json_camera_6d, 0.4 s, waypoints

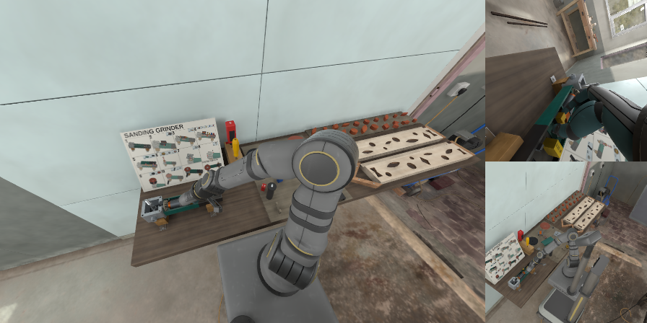R -201 158 636, -11 32 94, -96 22 -19, 12, tips 13 22 105, 13 56 105, 5 36 62. Base. Camera 676, 0 -65 -76
{"arm": {"position": [-0.201, 0.158, 0.636], "rotation": [0.267, 0.921, -0.284, -0.957, 0.220, -0.188], "gripper": 0.012, "thumb": [0.013, 0.022, 0.105], "index": [0.013, 0.056, 0.105], "middle": [0.005, 0.036, 0.062]}, "base": [0.000, 0.000, 0.000]}

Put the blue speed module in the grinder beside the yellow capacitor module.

{"arm": {"position": [-0.141, 0.121, 0.629], "rotation": [0.314, 0.877, -0.363, -0.944, 0.249, -0.215], "gripper": 0.023, "thumb": [0.013, 0.015, 0.105], "index": [0.013, 0.064, 0.105], "middle": [0.005, 0.036, 0.062]}, "base": [0.000, 0.000, 0.000]}
